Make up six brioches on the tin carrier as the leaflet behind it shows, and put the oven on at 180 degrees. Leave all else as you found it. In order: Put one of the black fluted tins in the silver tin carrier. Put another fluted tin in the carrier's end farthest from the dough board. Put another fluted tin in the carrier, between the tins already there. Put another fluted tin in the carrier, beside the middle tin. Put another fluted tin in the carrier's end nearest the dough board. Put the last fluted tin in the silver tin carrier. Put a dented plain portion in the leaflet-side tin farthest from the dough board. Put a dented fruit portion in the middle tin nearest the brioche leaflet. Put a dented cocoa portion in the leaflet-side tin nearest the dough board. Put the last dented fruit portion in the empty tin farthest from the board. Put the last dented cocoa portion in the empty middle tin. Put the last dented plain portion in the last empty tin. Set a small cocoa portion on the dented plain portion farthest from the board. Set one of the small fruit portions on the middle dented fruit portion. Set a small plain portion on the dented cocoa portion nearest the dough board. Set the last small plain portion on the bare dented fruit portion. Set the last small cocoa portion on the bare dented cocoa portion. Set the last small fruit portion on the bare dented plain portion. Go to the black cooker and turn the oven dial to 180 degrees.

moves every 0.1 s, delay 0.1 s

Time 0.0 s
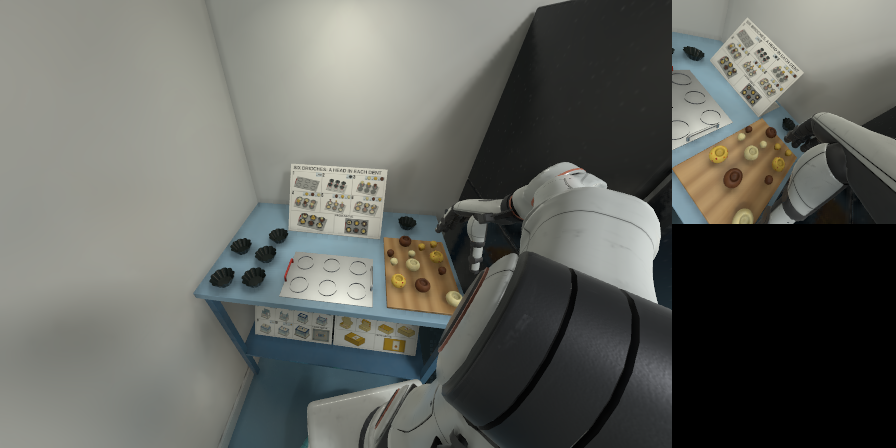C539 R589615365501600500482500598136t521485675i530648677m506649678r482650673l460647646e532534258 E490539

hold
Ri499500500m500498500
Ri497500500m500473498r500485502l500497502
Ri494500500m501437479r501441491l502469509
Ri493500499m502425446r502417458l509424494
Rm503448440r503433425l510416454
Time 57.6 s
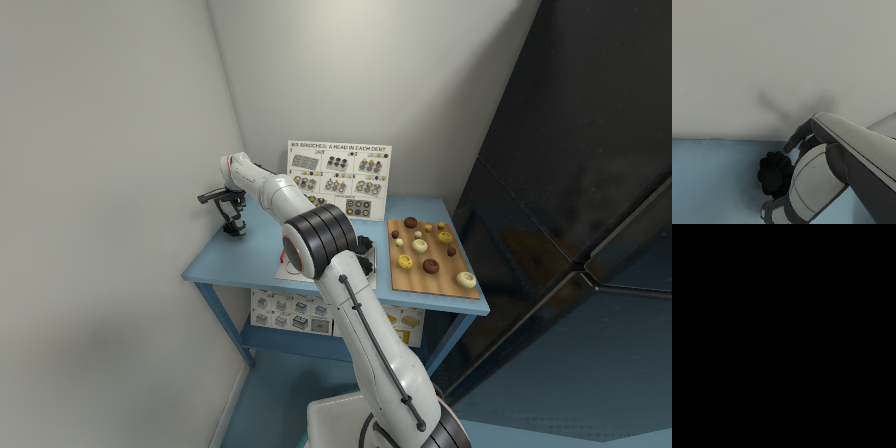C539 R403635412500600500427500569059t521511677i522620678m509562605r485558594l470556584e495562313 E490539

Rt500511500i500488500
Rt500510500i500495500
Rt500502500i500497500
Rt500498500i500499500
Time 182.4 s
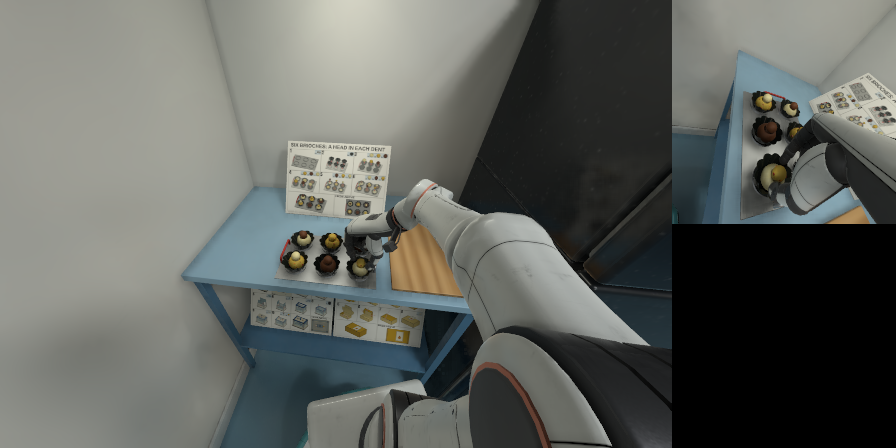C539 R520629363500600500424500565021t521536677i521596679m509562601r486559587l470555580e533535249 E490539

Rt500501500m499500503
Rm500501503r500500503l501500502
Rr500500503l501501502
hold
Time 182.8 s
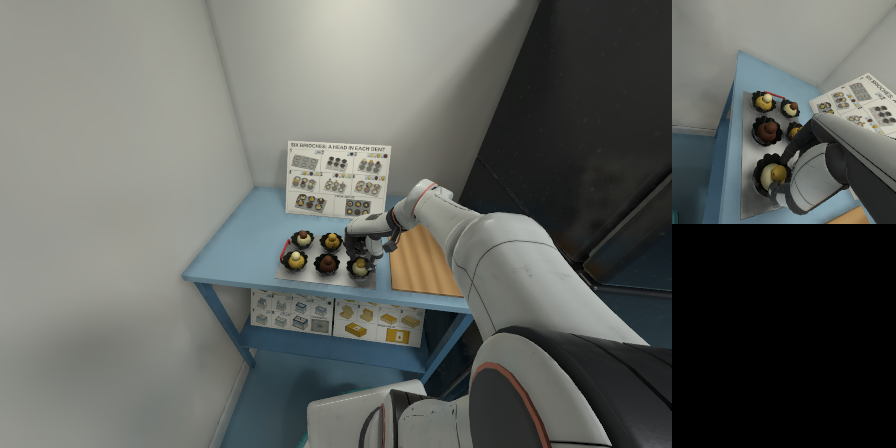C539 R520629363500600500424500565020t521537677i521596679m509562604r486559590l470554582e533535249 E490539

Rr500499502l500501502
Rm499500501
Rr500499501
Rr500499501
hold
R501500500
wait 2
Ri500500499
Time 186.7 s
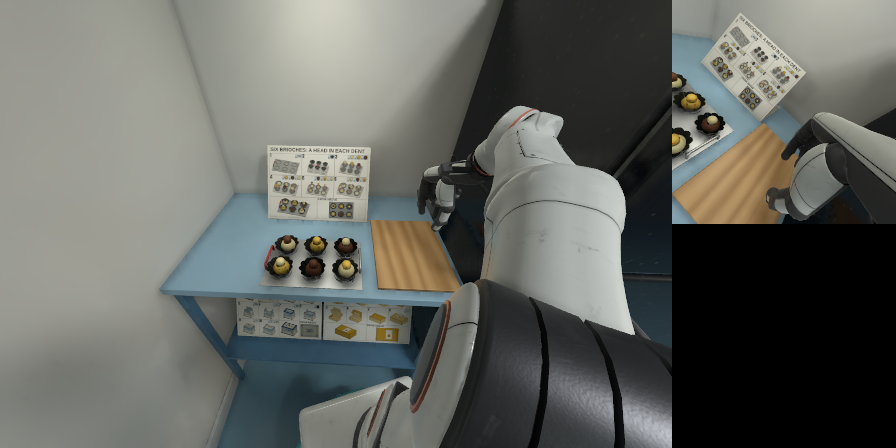C538 R561593377500600500478500598035t521528677i521605678m509562605r486557594l470555585e525535255 E483538

E364483
E348481
E337479
E332478
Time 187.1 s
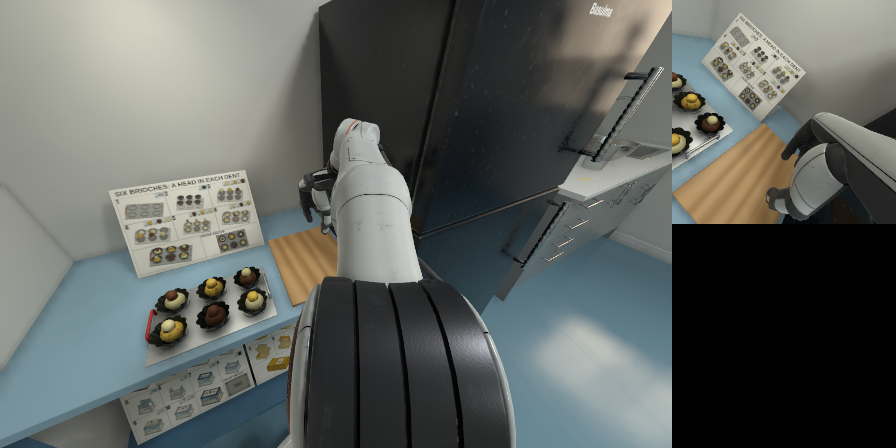C534 R458596381500600500424500565035t521528677i521605678m509562605r486557594l470555585e502537262 E446533

E335479
E345480
E360482
E380485
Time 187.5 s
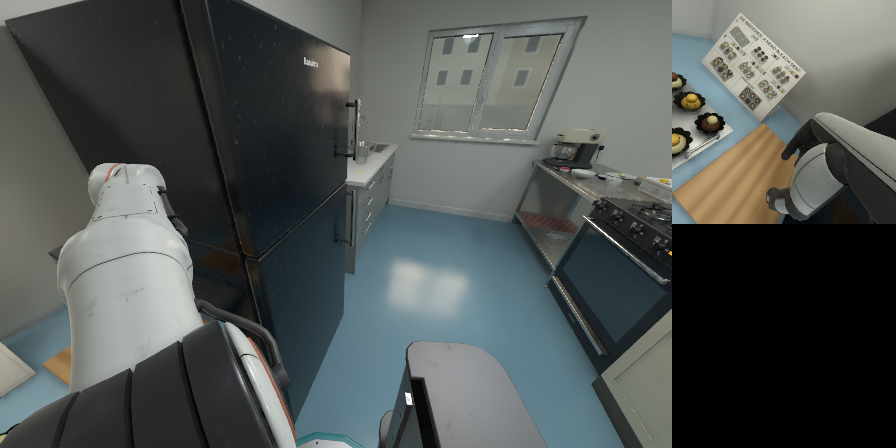C528 R366598313500600500400500499035t521528677i521605678m509562605r486557594l470555585e477539252 E405528

E405488
E435492
hold
hold
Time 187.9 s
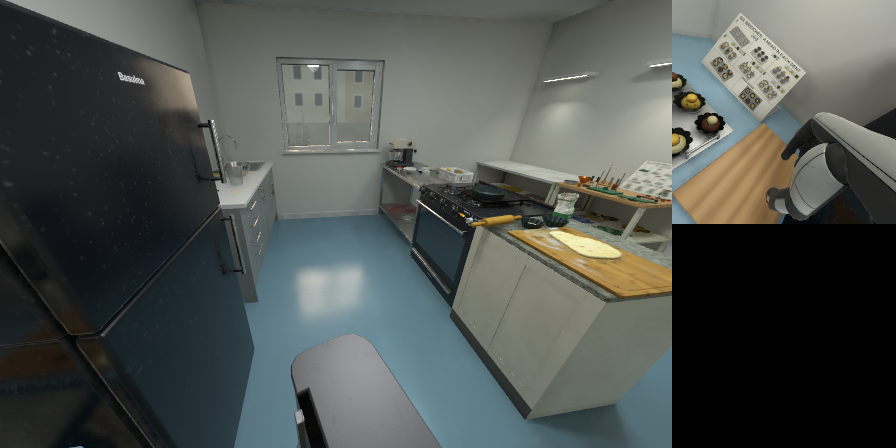C525 R342599252500600500408500460035t521528677i521605678m509562605r486557594l470555585e468541240 E382525

hold
hold
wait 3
E502500
E515501
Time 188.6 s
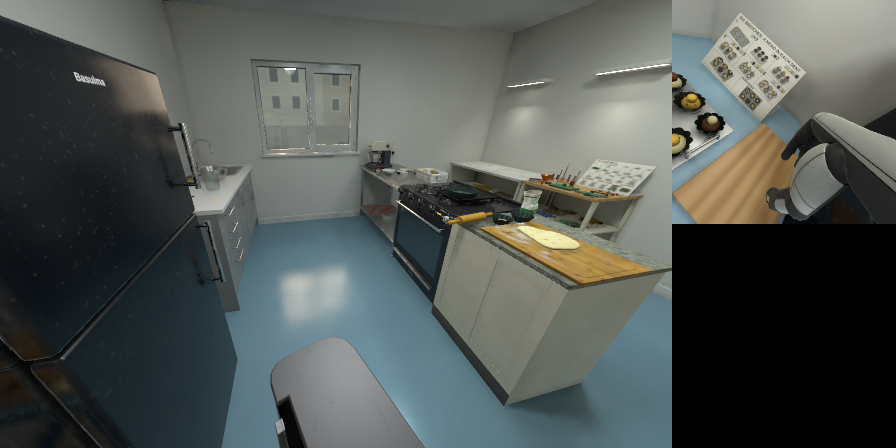C525 R341599247500600500410500457035t521528677i521605678m509562605r486557594l470555585e467541239 E380525

E538502
E566504
E594506
E619508
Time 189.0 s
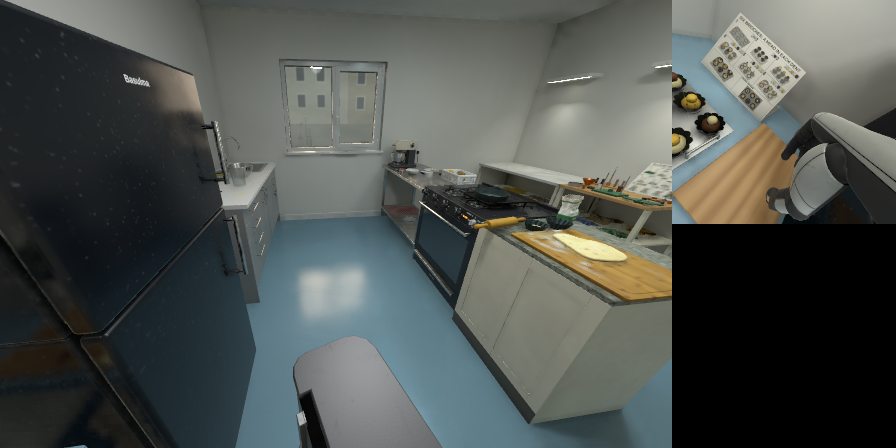C526 R346599269500600500405500470035t521528677i521605678m509562605r486557594l470555585e470540244 E388525

E641509
E656510
E665511
E667511
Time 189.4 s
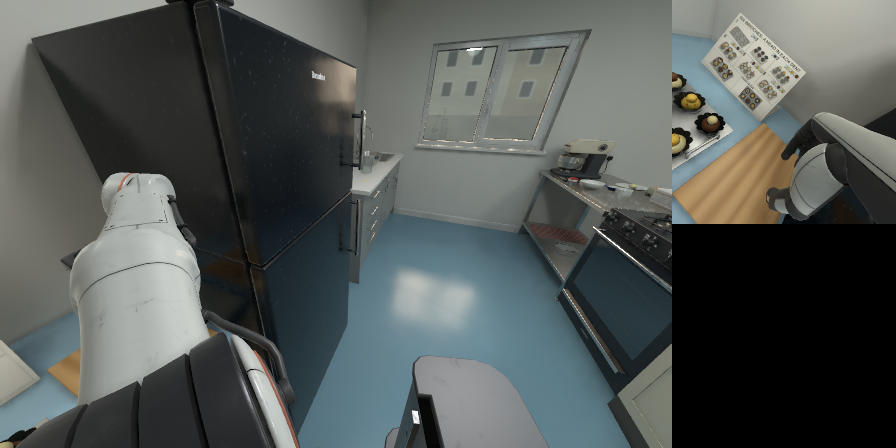C528 R395598347500600500403500526035t521528677i521605678m509562605r486557594l470555585e486540258 E421528

E661511
E650510
E634509
E611507
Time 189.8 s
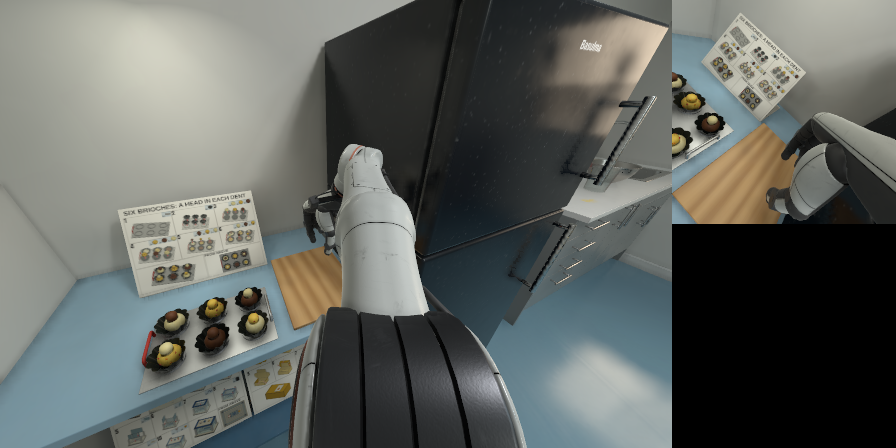C530 R502597387500600500444500583035t521528677i521605678m509562605r486557594l470555585e512538261 E462530

E584505
E553503
hold
hold
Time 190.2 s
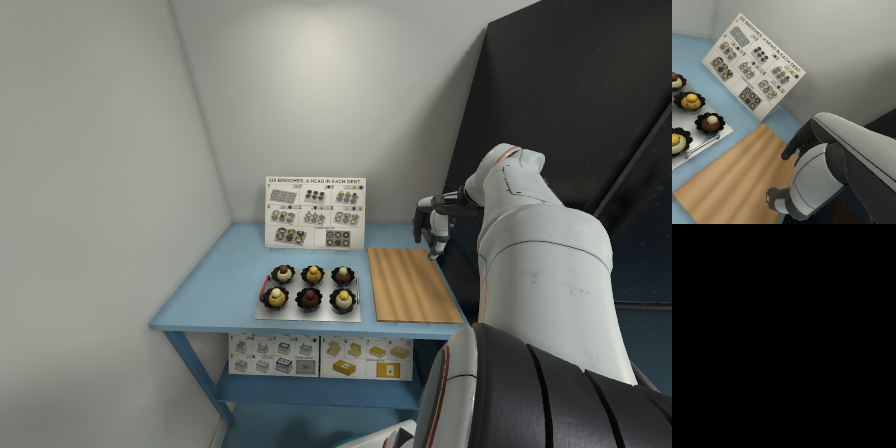C532 R571596372500600500485500599035t521528677i521605678m509562605r486557594l470555585e527538253 E487532

hold
hold
hold
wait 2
B497501500
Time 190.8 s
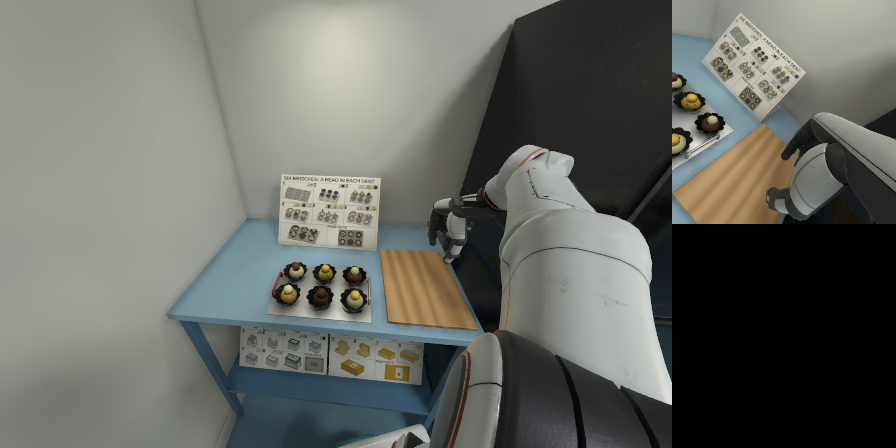C532 R574596371500600500487500599035t521528677i521605678m509562605r486557594l470555585e527538252 E488532

B490502500
B481505500
B471508500
B462510500
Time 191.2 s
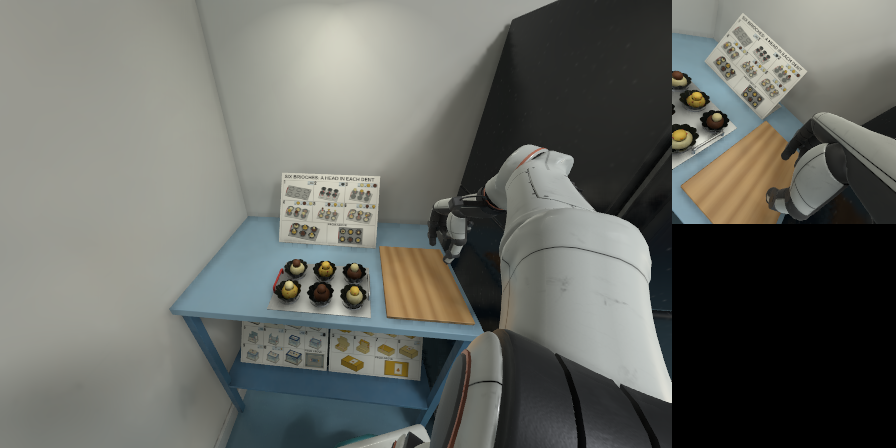C532 R574596370500600500487500599035t521528677i521605678m509562605r486557594l470555585e527538252 E488532

B454511501
B448513501
B443515500
B440515500
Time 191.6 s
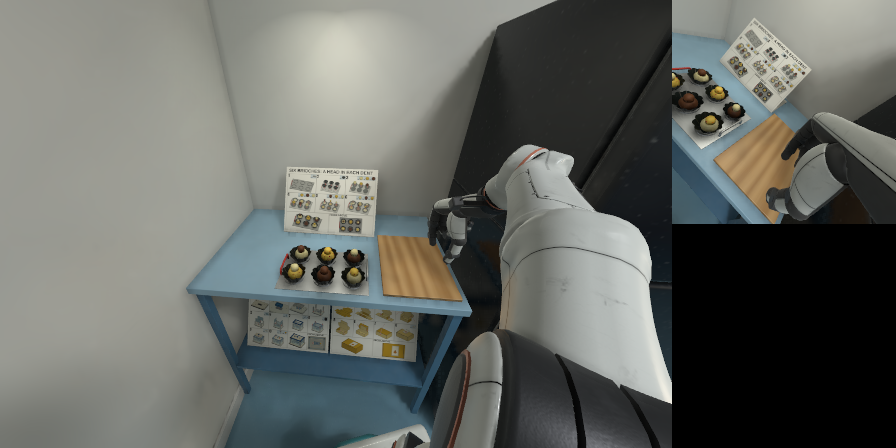C532 R574596371500600500487500599035t521528677i521605678m509562605r486557594l470555585e528538256 E488532

B436516500
B435516501
B435516501
B439515500
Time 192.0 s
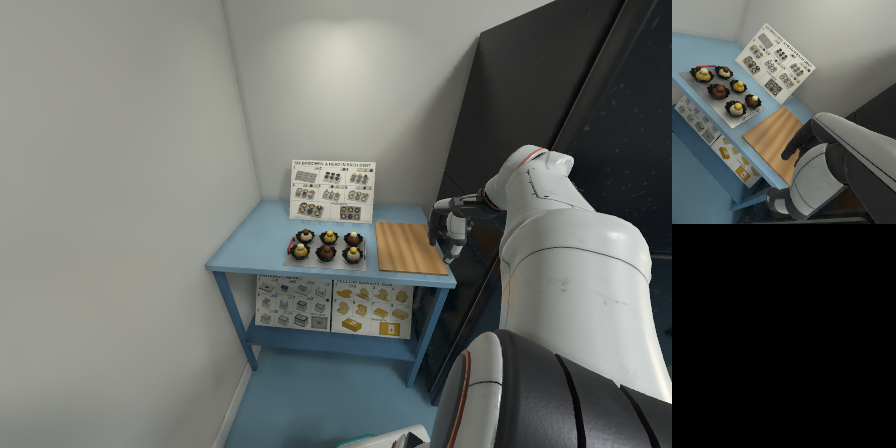C532 R574596371500600500487500599035t521528677i521605678m509562605r486557594l470555585e527538253 E488532

B442515500
B447514500
B453512500
B461510501
